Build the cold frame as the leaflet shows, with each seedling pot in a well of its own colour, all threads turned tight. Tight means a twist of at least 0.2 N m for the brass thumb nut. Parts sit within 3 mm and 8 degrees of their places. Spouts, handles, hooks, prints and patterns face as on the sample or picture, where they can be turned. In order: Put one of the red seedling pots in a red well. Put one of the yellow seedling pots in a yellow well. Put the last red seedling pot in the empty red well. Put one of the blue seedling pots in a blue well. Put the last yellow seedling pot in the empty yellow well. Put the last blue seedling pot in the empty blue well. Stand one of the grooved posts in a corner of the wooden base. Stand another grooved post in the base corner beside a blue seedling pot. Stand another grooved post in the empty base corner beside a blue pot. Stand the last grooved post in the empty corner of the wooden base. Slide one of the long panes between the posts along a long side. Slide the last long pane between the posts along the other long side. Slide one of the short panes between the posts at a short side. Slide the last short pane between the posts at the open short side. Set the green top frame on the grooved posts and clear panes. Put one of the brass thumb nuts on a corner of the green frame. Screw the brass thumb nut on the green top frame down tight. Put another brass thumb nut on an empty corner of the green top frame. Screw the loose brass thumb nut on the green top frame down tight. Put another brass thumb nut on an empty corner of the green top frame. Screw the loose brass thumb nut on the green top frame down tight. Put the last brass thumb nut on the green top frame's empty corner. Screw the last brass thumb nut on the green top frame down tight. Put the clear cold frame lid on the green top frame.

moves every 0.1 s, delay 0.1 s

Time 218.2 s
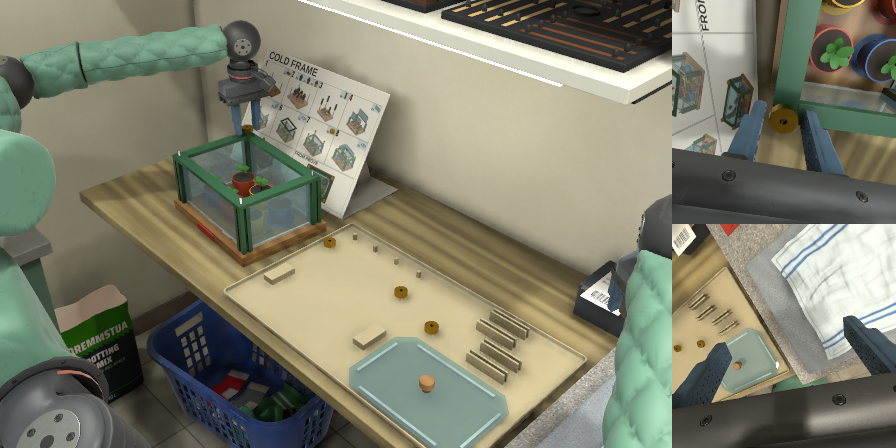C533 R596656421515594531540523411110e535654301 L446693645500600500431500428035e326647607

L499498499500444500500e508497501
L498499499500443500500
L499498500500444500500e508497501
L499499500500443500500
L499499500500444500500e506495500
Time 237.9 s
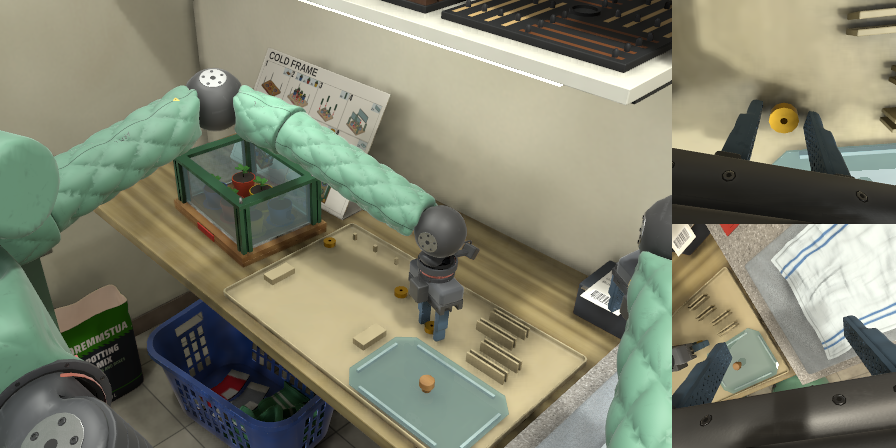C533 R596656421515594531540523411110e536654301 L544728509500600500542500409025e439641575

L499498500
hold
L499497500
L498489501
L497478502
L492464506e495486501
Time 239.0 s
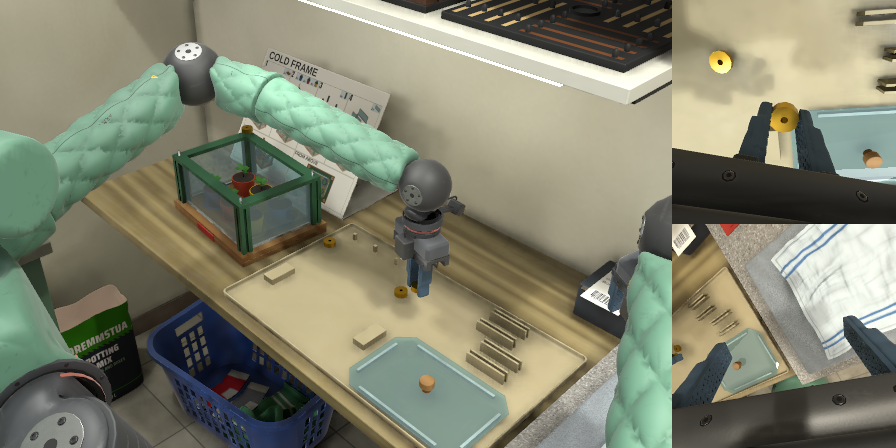C533 R596656421515594531540523411110e536654301 L533705518501600500546500411024e422627583

L459480533500485501500e462490520
L458483534500483501500e460492520
L457486535500481500500e458495520
L458488534500481500500e458496518
L458490534500481500500e458498516
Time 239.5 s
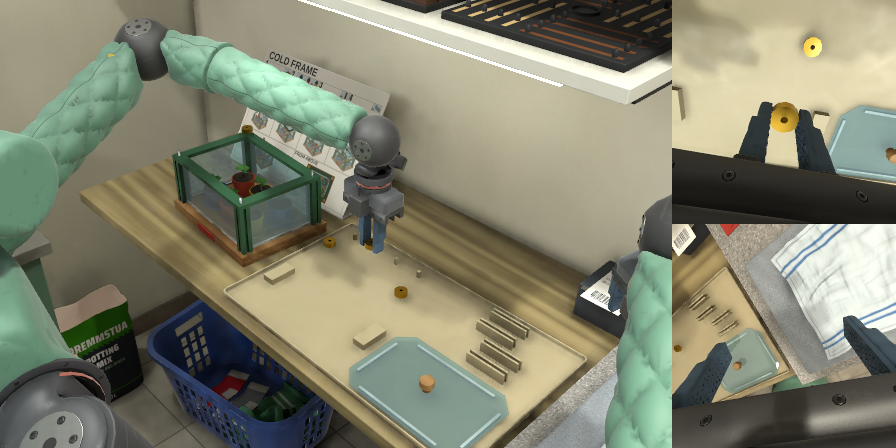C533 R596656421515594531540523411110e535654301 L512696535500600500571500429024e397621594

L458490535500481501500e457499515
L458491535500481501500e456500514
L458490534500481500500e455500512
L457490534500481500500e454502511
L457489535500481500500e454503509
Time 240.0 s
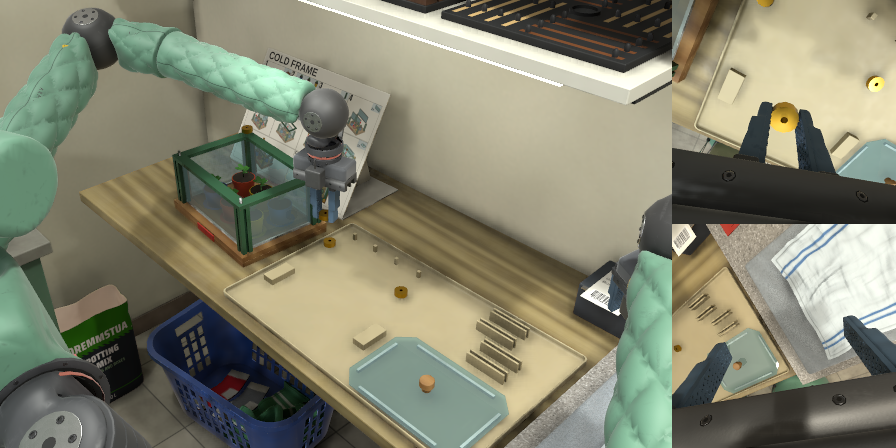C533 R596656421515594531540523411110e535654301 L490691553500600500591500458024e370620601

L458490534500481500500e456504507
L457491535500481501500e454506506
L457490535500481501500e455507504
L457490536500481500500e454507502
L458490534500481500500
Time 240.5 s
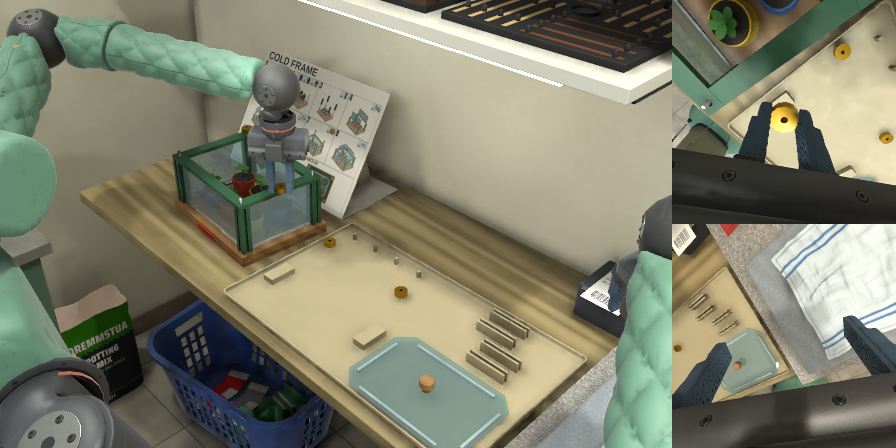C533 R596656421515594531540523411110e535654301 L468687571500600500600500491024e342623603

L457490535500480500500
L457491535500481501500
L458491535500482501500e460512497
L457490535501481500500e460512495
L458490534501481500500e463512494
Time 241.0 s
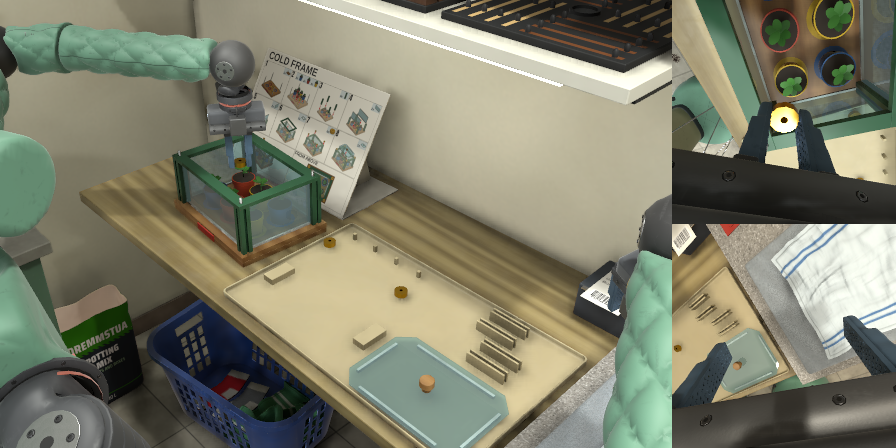C533 R596656421515594531540523411110e535654301 L446682590500600499597500526024e317630601

L458492534500481500500
L457494536500481500500
L457497536500484500500
L457501535500487501500e471520493
L459509533500491501500e471519492
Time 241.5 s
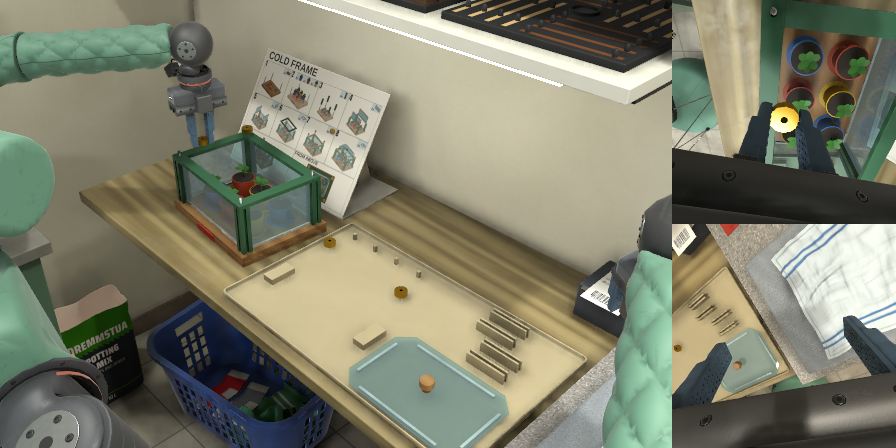C533 R596655421515594531540523411110e535654301 L421680609500600499582500557024e296642597

L465516528501495500500
L478519518501498500500
L490517507
L497510501
L499503499
